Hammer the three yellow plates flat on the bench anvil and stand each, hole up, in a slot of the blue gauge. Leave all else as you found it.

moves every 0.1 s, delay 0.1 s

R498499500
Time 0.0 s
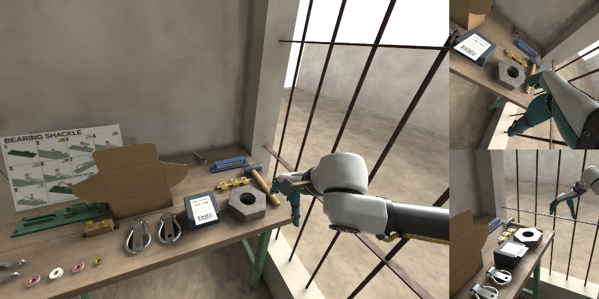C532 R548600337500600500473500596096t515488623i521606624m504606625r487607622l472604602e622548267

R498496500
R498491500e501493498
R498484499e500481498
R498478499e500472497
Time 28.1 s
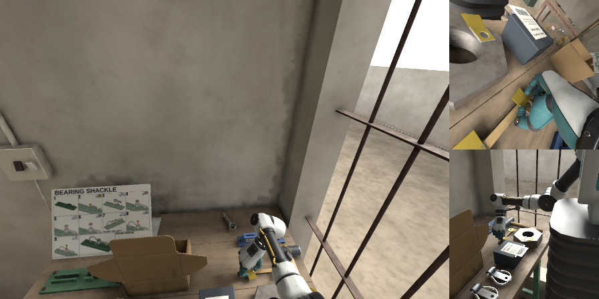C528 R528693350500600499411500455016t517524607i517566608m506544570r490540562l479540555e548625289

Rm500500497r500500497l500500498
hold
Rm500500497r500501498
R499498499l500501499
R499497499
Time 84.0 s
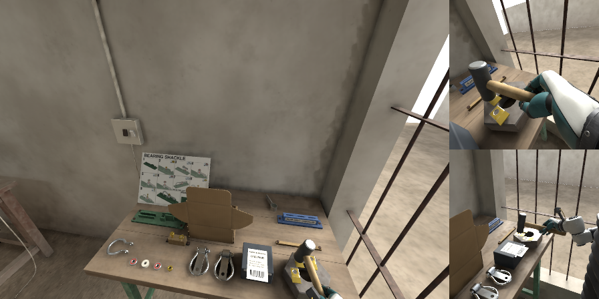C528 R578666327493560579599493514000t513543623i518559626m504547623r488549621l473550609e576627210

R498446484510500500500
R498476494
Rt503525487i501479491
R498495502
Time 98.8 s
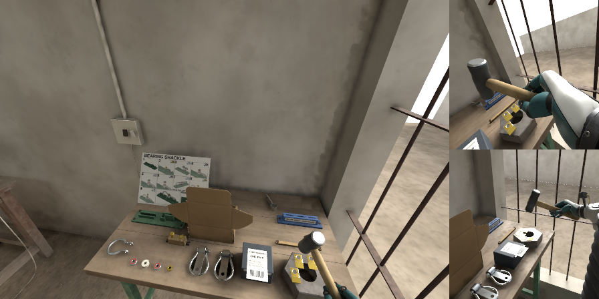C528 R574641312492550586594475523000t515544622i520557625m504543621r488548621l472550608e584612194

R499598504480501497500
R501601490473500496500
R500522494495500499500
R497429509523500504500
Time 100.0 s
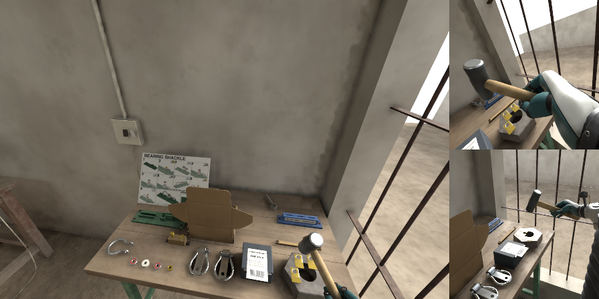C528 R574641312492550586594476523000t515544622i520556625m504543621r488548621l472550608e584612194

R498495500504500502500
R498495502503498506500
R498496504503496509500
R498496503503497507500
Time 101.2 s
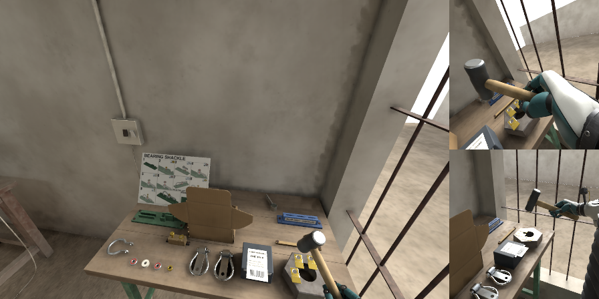C528 R574641313484549586595485526000t515544622i520556625m504543621r488548621l472550608e590609196

hold
R496528510500501499500
R495563515494501497500
R497601503479501494500
R500601489472500494500
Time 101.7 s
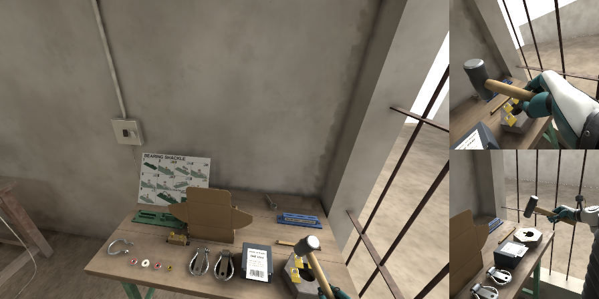C528 R573659316487557581595484526000t515545622i520557625m504543621r488548621l472550608e576621199

R500522494494500499500
R497427510523499505500
R499393503528500506500
R499401490521500504500
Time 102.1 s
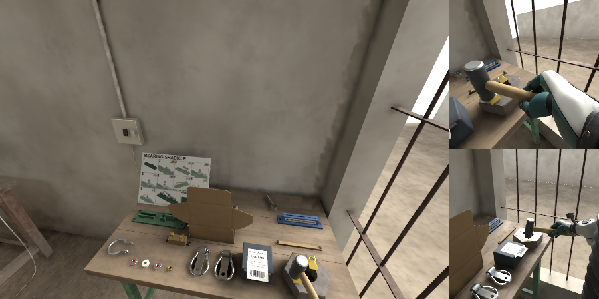C528 R574667315488564576595484528000t515544622i520557625m504543621r488548621l472550608e577620198

R500444485510500502500
R497476495
R497494501
hold
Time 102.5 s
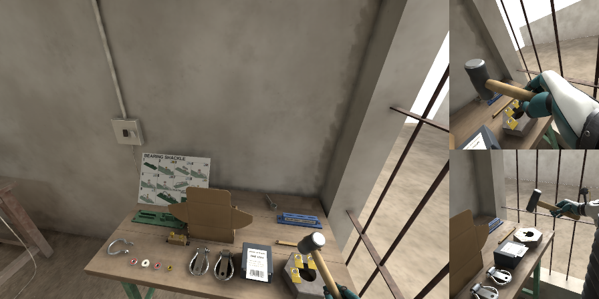C528 R573641312486550585595484526000t515545622i520557625m504543621r488548621l472550608e588610195

hold
hold
hold
R498495499
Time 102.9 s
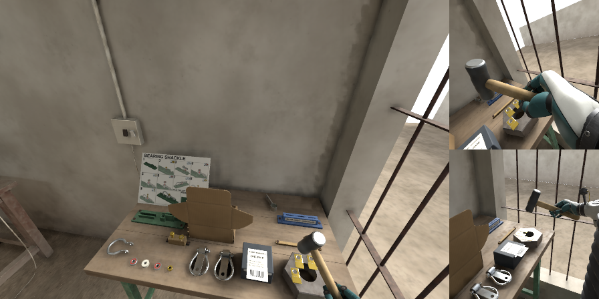C528 R573641312486550585595483526000t515545622i520557625m504543621r488548621l472550608e588609195

hold
R498496500
hold
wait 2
R497528511500501499500
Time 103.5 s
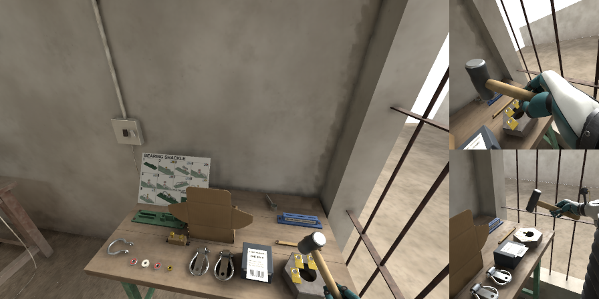C528 R574640312486550585595483526000t515545622i520557625m504543621r488548621l472550608e589609195

R496564518495501497500
R498601506480501494500
R500600490473500494500
R499524494494500499500
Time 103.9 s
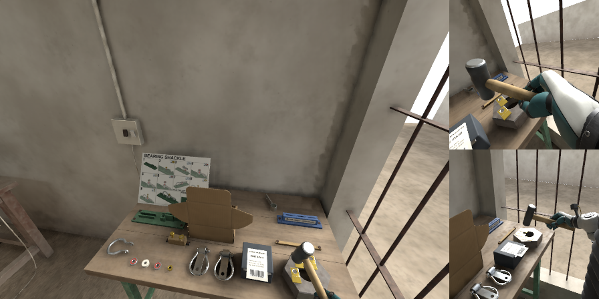C528 R573671315491567574595483528000t515544622i520557625m504543621r488548621l472550608e572623200

R497429510523499505500
R499393503527499506500l501500500
R499403489520500504500
R500445485510501502500
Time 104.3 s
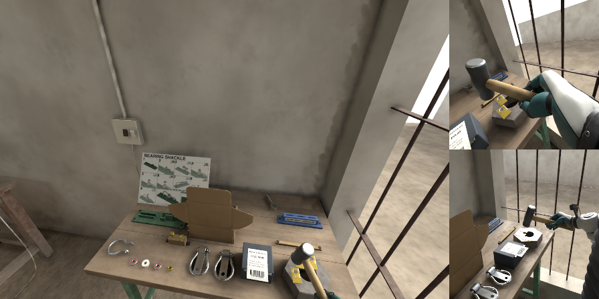C528 R573654316488555582595482526000t515545622i520557625m504543621r488548621l472550608e581617197

R498475495
R498492500
hold
hold
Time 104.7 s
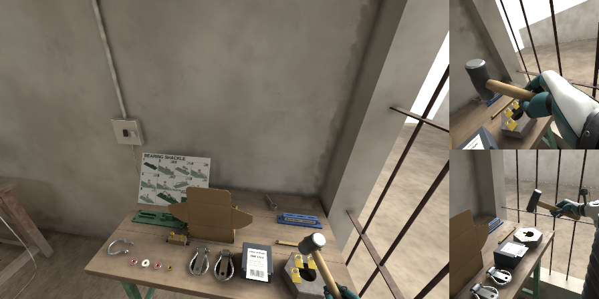C528 R574641312488551585595482524000t515545622i520557625m504543621r488548621l473550608e587610195

R496528512500500500500
R495564519495500499500
R498600507481500496500
R501600490473500495500
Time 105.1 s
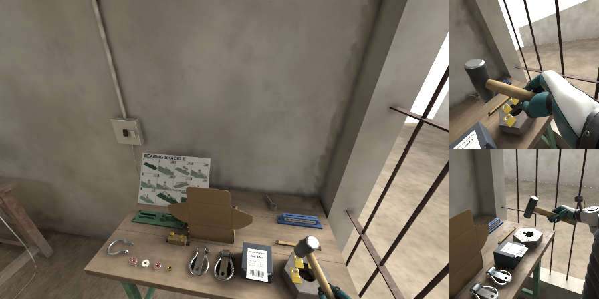C528 R573653316488554583595482525000t515544622i520557625m504543621r488548621l473550608e580618198

R500523494494500499500
R497428510523499504500
R499394503527499506500
R499401489521500505500t504525487
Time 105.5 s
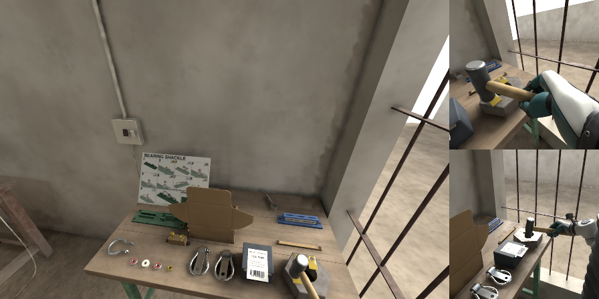C528 R574666315490563577594482527000t515544622i520557625m504543621r488548621l473550608e577621199

R500444484t503524488
R497476495506500501500
R497494501
hold
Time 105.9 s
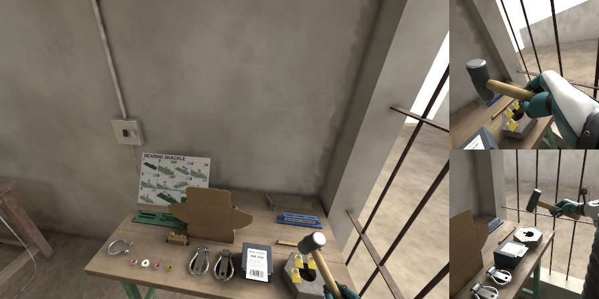C528 R574640313487550585595482525000t515544622i520557625m504543621r488548621l473550608e588610196

hold
R497527510501501498500
R496563517496501496500
R498602505481501494500
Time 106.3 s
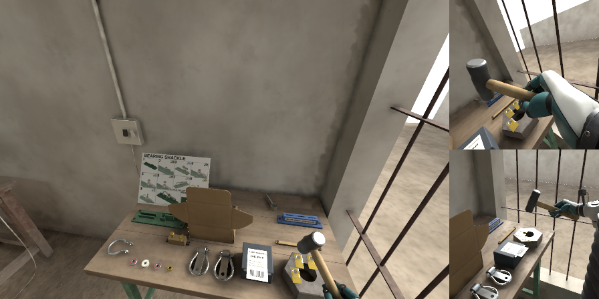C528 R573644314488550585595481525000t515545622i520557625m504543621r488548621l473550608e586613196

R500602490473500495500
R500524494493500499500
R497426510522500504500
R499393503527500505500
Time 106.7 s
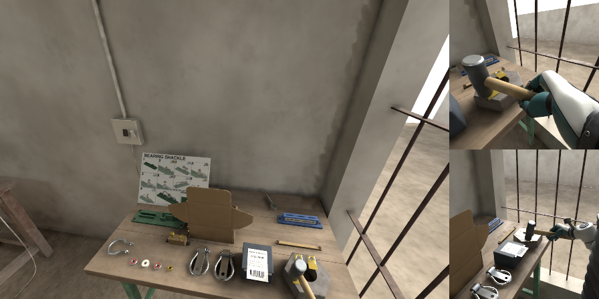C528 R574676314492569572594481529000t515545622i520556625m504544622r488548621l473551609e573623200

R499403488521500505500t504525487
R500446484i500481492
R498475495
hold
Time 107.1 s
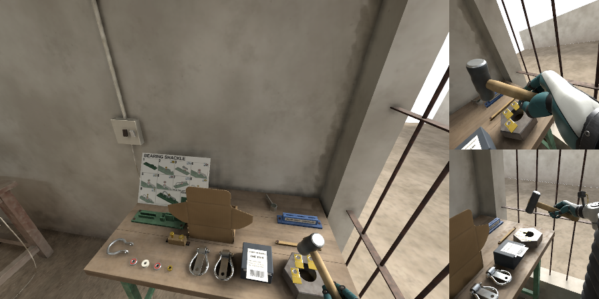C528 R574640313489550586595479524000t516544622i524556625m504543621r488548621l473550608e586611195

R497496502
Ri493486494
R498496500502500504500
R499496500501501508500t504526487i494485493l501500500
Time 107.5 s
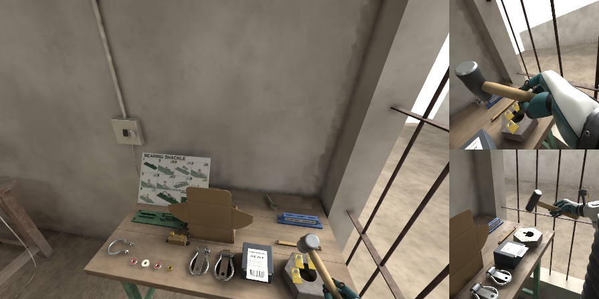C528 R574640313490550586595479524000t515543622i524555625m504543621r488548621l473551609e587611195

R499496500499501512500
R499496500498501513500t505525488i499482492l500501500
R498497501499501510500
hold
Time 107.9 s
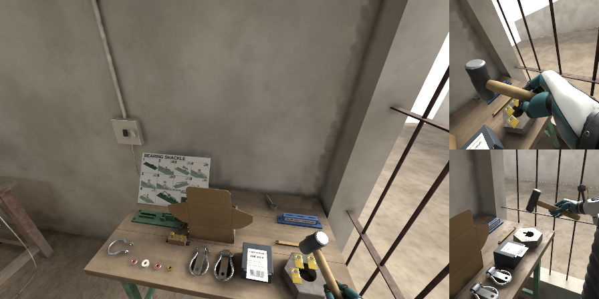C528 R574640313484552584597493523000t515544622i522557625m504543621r488548621l473551609e589610196

Rt504524488i497480492
hold
hold
R495527510503498493500
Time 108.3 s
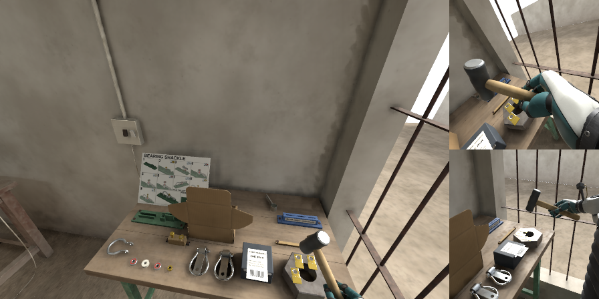C528 R574641313482553583597497523000t515545622i523557626m504543621r488548621l472551609e590610196

R493563517499496487500
R496602505483496487500
R499602489474498491500
R500522494495500498500
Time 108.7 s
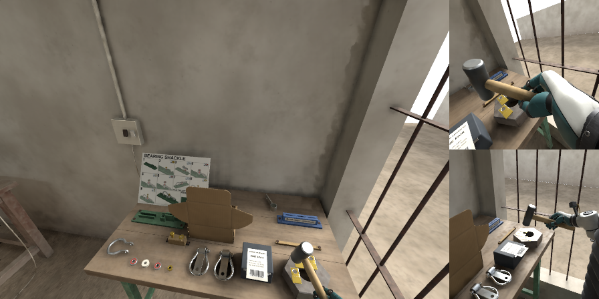C528 R573665317487563577595487528000t516545622i524557626m504543621r488548621l472551609e577621200

R497426510523500504500t503524487i496483492
R499392503528500506500
R500401489521499505500
R500445485t503523489i501482493
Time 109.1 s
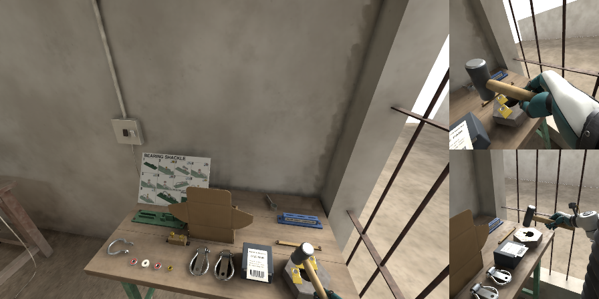C528 R573653316486556582595485527000t515545621i519556625m504544622r488548621l472552609e582617198

R497476495506500501500
Rt502522489i502480492
hold
hold
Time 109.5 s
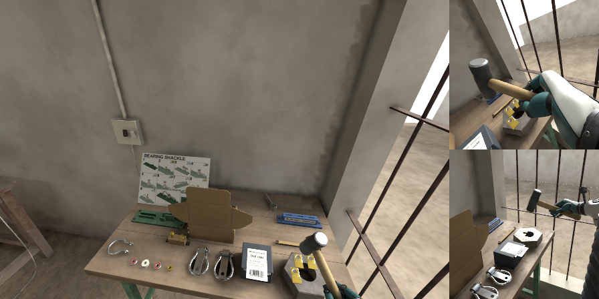C528 R573640313485551585595485526000t515545622i520556625m504543621r488548621l473552609e589610196

R497528512500501498500
R496564519495501495500
R498601507480501493500
R500601490473500494500
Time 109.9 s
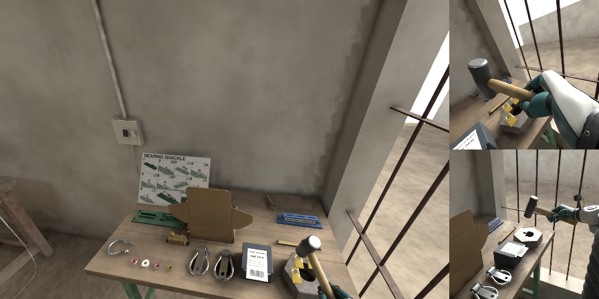C528 R573659318489558581595482526000t515545622i520556625m504543621r488548621l473552609e576622200

R500523494494500499500
R498426509523500504500t503523488i500482493
R499392503527500505500
R499403489520499504500
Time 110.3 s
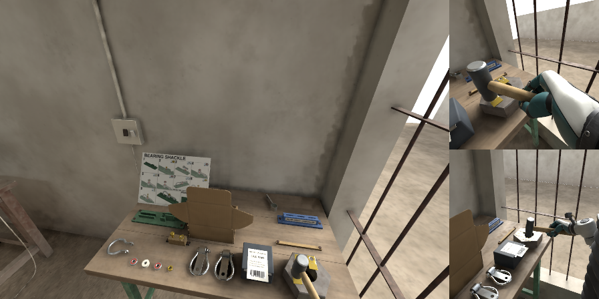C528 R574666316490564576595482527000t515544622i521556625m504543621r488548621l472552609e577621199

R500446485510500502500
R498475494i493485493
hold
R497496502
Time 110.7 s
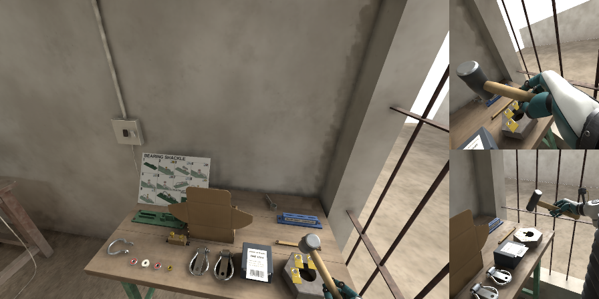C528 R574640313488551585595481525000t515544622i525555625m504543621r488548621l472552609e588611196

R497495501503500501500t505525488i496483493
R498495500
hold
hold
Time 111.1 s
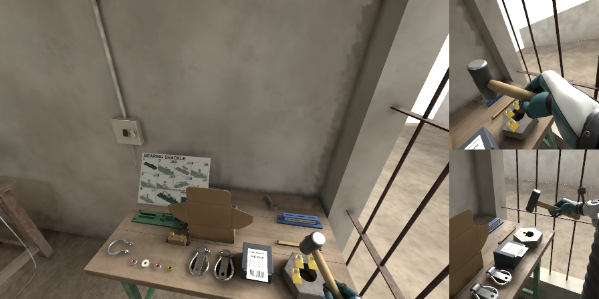C528 R574640313488551585595482525000t515545622i516557625m504543621r488548621l472551609e588611196

R496527511501500499500
R494563518496500498500t504524488i504479491
R497602506481500496500
R500601490473500495500i504480492
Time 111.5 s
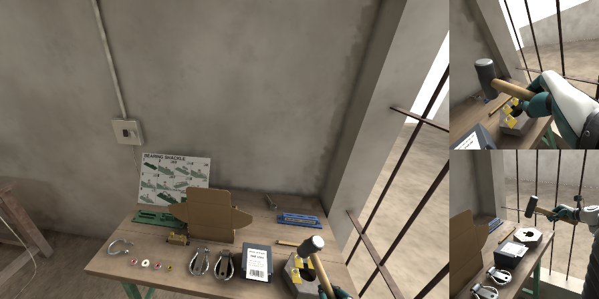C528 R573653317489555583595481525000t515545622i516558626m504543622r488548621l472552609e580618199

R501524494494500499500
R498428510522500504500
R499392503527500505500
R499402489520500504500t504525487
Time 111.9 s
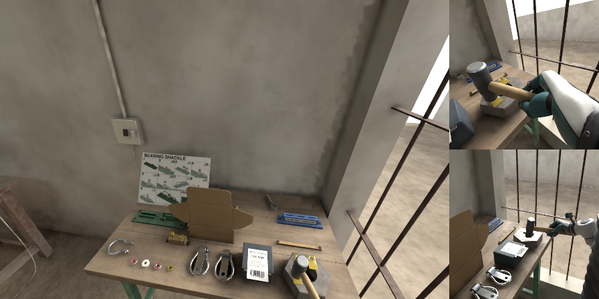C528 R574666316490563577595482527000t515544622i521556625m504543621r488548621l472552609e577621200

R500445485510500502500
R497475495
hold
R497495502
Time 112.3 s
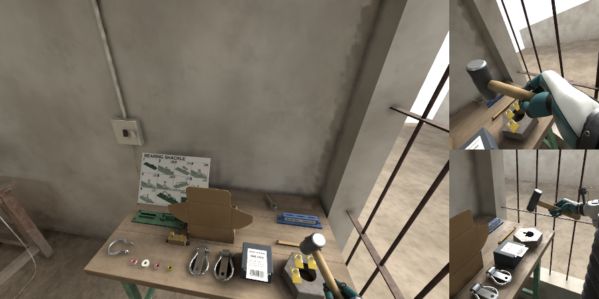C528 R574640314488550586595481525000t515545622i521556625m504543621r488548621l472552609e588611196

hold
R497513506501499502500
R496544517497498504500
R497582515486499503500
